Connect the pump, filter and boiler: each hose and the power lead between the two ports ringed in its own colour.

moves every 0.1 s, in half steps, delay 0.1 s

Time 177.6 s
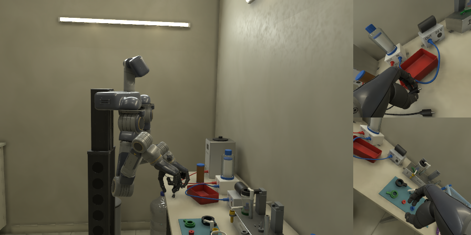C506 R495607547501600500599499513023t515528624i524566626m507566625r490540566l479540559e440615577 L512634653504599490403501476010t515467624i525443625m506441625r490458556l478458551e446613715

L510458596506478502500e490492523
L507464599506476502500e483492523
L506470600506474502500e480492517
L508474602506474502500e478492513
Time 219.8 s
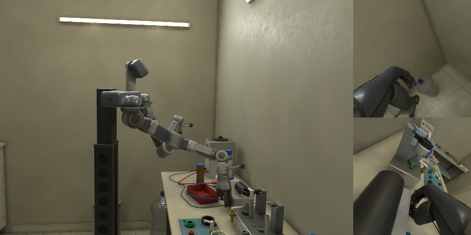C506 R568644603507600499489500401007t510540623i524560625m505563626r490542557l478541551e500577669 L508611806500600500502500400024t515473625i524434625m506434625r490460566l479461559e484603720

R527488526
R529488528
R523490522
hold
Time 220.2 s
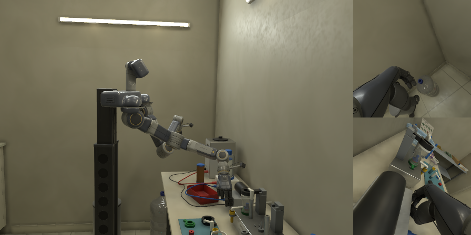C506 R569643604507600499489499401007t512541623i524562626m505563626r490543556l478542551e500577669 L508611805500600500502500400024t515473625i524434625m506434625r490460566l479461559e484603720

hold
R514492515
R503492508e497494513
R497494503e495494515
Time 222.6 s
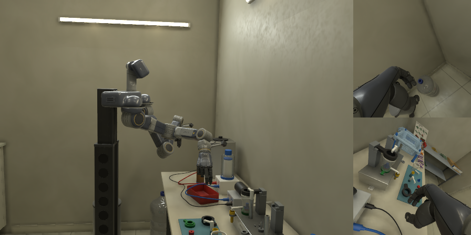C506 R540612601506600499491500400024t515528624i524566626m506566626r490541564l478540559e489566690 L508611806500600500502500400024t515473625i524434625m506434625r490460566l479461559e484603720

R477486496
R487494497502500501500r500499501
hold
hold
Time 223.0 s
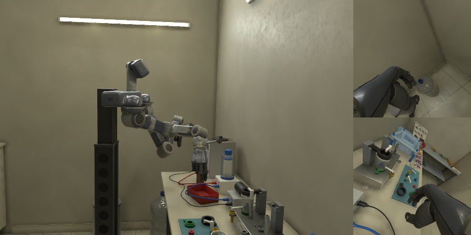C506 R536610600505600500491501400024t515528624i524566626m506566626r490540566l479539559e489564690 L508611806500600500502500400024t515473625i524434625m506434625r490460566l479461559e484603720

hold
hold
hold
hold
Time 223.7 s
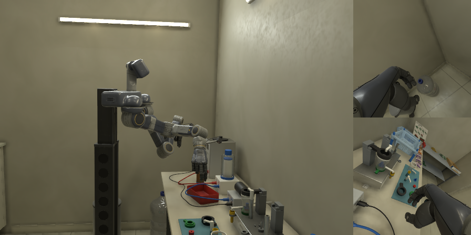C506 R536610600505600500491501400024t515528624i524566626m506566626r490540566l479539559e489564690 L508611806500600500502500400024t515473625i524434625m506434625r490460566l479461559e484603720

hold
R497498500
hold
hold
R498500499
done
